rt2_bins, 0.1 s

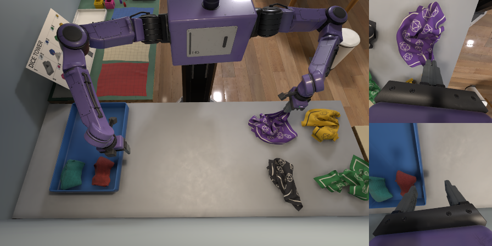R 503 -424 941, 0 0 -100, -4 100 0, 70. L 350 371 921, 1 0 -100, -99 13 -1, 2. Base. Camera 766 -151 1757, -42 2 -91, 8 100 -1

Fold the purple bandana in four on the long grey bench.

0 128 128 128 128 128 128 66 134 123 141 128 128 128 252 128 128 128
